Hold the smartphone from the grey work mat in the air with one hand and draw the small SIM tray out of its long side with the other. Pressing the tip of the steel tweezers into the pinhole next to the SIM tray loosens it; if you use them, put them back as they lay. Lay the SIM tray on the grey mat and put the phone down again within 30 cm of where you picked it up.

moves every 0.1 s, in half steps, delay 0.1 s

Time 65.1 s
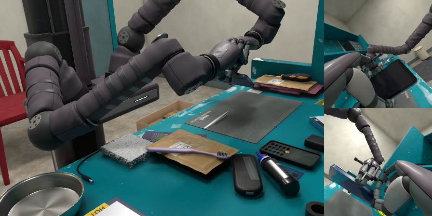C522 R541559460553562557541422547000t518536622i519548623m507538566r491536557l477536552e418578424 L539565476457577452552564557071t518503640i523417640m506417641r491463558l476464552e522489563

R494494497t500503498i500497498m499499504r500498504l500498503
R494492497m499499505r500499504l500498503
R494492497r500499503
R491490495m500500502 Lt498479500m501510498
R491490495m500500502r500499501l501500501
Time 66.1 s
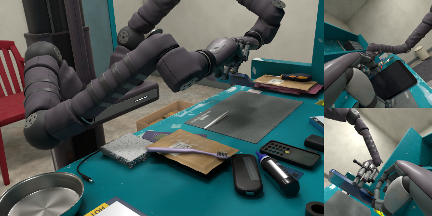C522 R539556457553563557542422547000t517536621i518548622m506536573r491534564l478533557e416577423 L539565476457577452551564557071t515503640i523417640m507417641r491463558l476464552e522489563

R491490495
R491490493
R491490493
R491490493
R492492497
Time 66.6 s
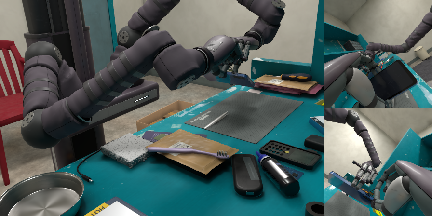C522 R537554455553562557542422547000t517536621i518548622m506536573r491534564l478533557e415576422 L539565476457577452551564557071t515503640i523417640m507417641r491463558l476464552e522489563

hold
hold
hold
R499508492496506504500 L508504501509500491500
R500518480493512509500 L518510498520500482500
R507532469491518511500 L530518497528500475500
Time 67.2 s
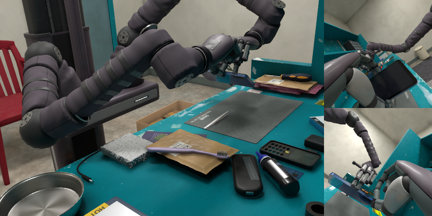C522 R536553454553563557542422547000t517536621i518548622m506536573r491534564l478533557e414575422 L539565476458578453552563558071t515503640i523417640m507417641r491463558l476464552e522488563

R513546469491520511500e486496495 L538524497532500473500e488500457
R522556474491522511500e492502499 L544530496532500473500e492504453
R524562478491522511500 L546532496532500471500e491506449
R527564484491520511500 L544534496532500471500
R527566490491520511500 L542538496532500471500
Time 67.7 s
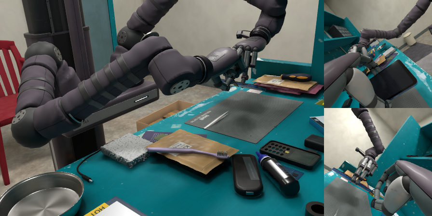C522 R539563447555570545555429544000t517536621i518548622m506536573r491534564l478533557e410574421 L548571475474592471561539569071t515503640i523417640m507417641r491463558l476464552e519487556

R524560494491520511500 L536536495532500471500
R518554498491520511500 L528534496530498471500
R512542501491518511500 L518528496526498474500
R506532501493516509500 L508520497520500478500
R504518504 L504512500515500487500
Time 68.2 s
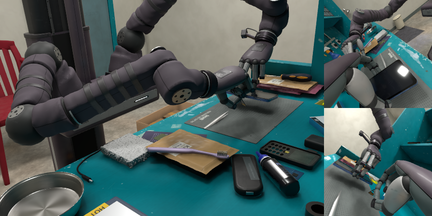C522 R544576445554577534566436540000t517536621i518548622m506536573r491534564l478533557e408571419 L556579475493599493566510574071t515503640i523417640m507417641r491463558l476464552e516487548

hold
R500502504
L498500502500500498500
hold
hold
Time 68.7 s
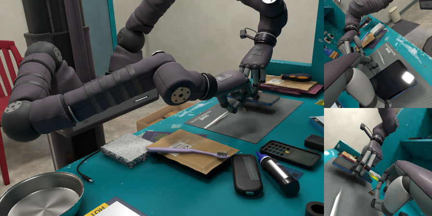C522 R545578444554579530569439538000t517536621i518548622m506536573r491534564l478533557e407568419 L557581475499600499566501575071t515503640i523417640m507417641r491463558l476464552e514487545

L500498504t499479500i500510499m499511497
hold
hold
hold
hold
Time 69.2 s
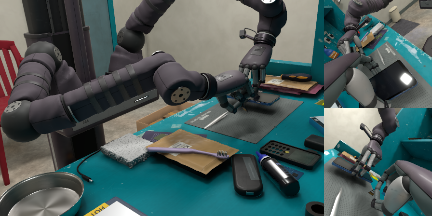C522 R544578444554579530569439538000t517536621i518548622m506536573r491534564l478533557e407568419 L557581475499600499566501575071t514503640i524417640m506417641r491463558l476464552e514487546

R500518502e507518505
R498538502e503530508
R496548502e501532508
R494540501e499530508
R492528499e497522506 Lt502480500
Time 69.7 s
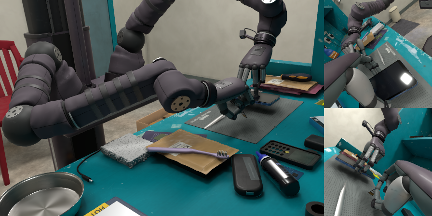C522 R544584444554579530569439538000t517536621i518548622m506536573r491534564l478533557e406571419 L557581475499600499566501575071t514503640i524417640m506417641r491463558l476464552e514487546

R490520497e496518504
R490514497e496512502
R492508499e498510502
R494502501e500506502
Rt500502499i500498499e504504502 L500498504
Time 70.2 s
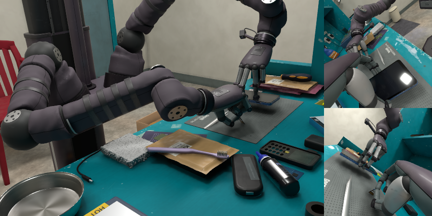C522 R543587443554579530569439538000t517536621i518548622m506536573r491534564l478533557e404574420 L557581475499600499566501575071t515503640i524417640m506417641r491463558l476464552e514487546

Rt500501500i500499500
Rt500499500i500501500
Rt500497500i500503500
Rt500496501i500504500
Rt500497500
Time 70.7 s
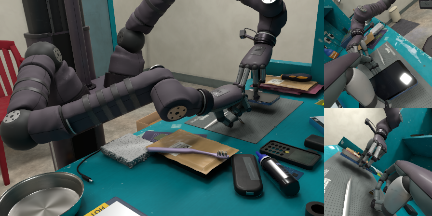C522 R542587443554579530569439538000t517534621i518550622m506536573r491534564l478533557e404574420 L557581475499600499566501575071t515503640i524417640m506417641r491463558l476464552e514487546

Ri499502500m500500503r500499503l500499503
Rt500499500m500499505r500499504l500499504
Rt500499500r500499504l500499504
Rt500499500m500500503r500499503
Rm500500502
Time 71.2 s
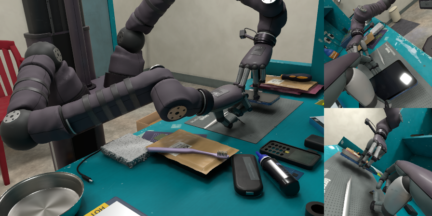C522 R542587443554579530569439538000t517531622i517554623m507534577r491532568l478532561e404574420 L557581475499600499566501575071t515503640i524417640m506417641r491463558l476464552e514487546

Rt500499500i499500500l500500501
Ri499500500m500501502
Ri500499500m500501501
Ri500499500
R496498500 L498506502
R488496495 L498522500500498502500
R475488488 L498534500502496502500
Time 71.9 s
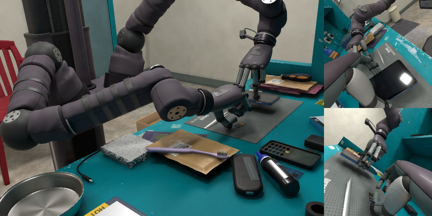C522 R542587443554579530569439538000t517530621i517554623m507535579r491532570l478532562e404574420 L557582475499600499566501575071t515503640i524417640m506417641r491463558l476464552e514487546

R462478481 L500534502
R454466478e465494495 L500526502500498500500
R454456480e467490495 L500518504
R454442478e471484495 L498514502
R452426476e471474493
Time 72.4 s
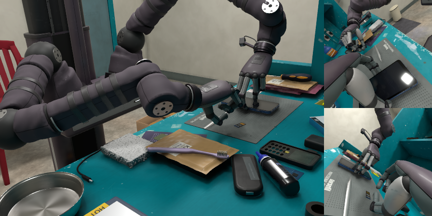C522 R534582439554579530569439538000t517530621i517554623m507535579r491532570l478532562e397573419 L557588475499600500565501576071t515503640i524417640m506417641r491463558l476464552e516489544

R450416474e471472493 L498504502t500490501i499505500m500505499
R452418476e475468492 Lt499500500i500500501m500501500
R460430481e479472494 L500500504t500502500i500498500m500498500
R469444487e490482497 Lt500504500i500496500m500496500
R479462492 Lt500506500i500491499m500491500r500502503l500501503
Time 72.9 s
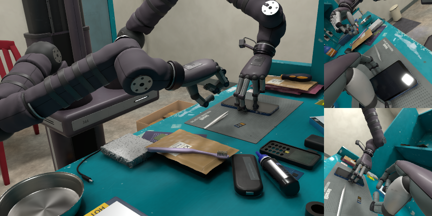C522 R525566434554579530569439538000t517530621i517554623m507535579r491532570l478532562e390567417 L557589475499600500565501576075t515505640i524415641m506415641r491463558l476464552e516489544

Lt500504500r500502506l501503506
Lt500501500i500496500r500502506l501503507
Lm500499500r500501507l501502506
Lt500499500r500502506l500501504
Lr500502505l500501503
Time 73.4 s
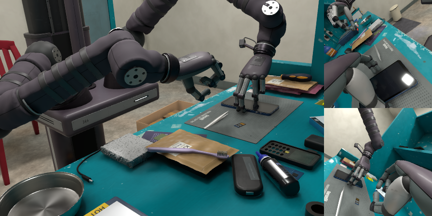C522 R523562433554579530569439538000t517530621i517554623m507535579r491532570l478532562e389565417 L557589475499600500565501576087t515510640i524407641m506407641r491466566l478468560e516489544

hold
hold
L498486502
L498468504
L499438512
L502412526
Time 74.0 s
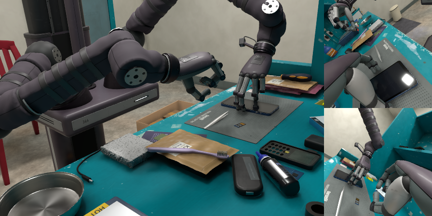C522 R523563433554579530569439538000t517530621i517554623m507535579r491532570l478532562e389565417 L557587475499600500565501576087t515509640i524407641m506407641r491468570l478469562e516488544

L504392544
L503388560
L502402562
L501426554
L501456536
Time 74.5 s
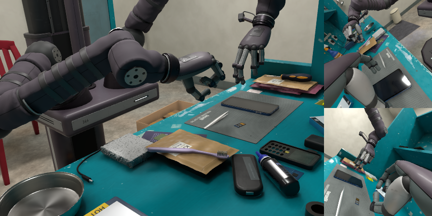C522 R523562433554579530569439538000t517530621i517554623m507535579r491532570l478532562e389565417 L558567483499600499565501576087t515509640i524407641m506407641r491468570l478469562e510480554

hold
hold
hold
hold
hold
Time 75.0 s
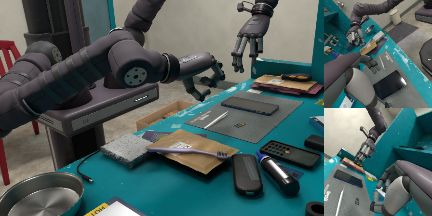C522 R523563433554579530569439538000t517530621i517554623m507535579r491532570l478532562e389565417 L558561488499600500565501576087t515509640i524407641m506407641r491468570l478469562e509478557

hold
hold
hold
hold
hold
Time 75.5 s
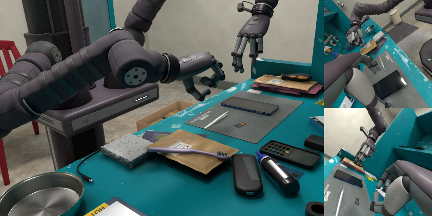C522 R523563433554579530569439538000t517530621i517554623m507535579r491532570l478532562e389565417 L558561488499600500565501576087t515509640i524407641m506407641r491468570l478469562e509478557

done
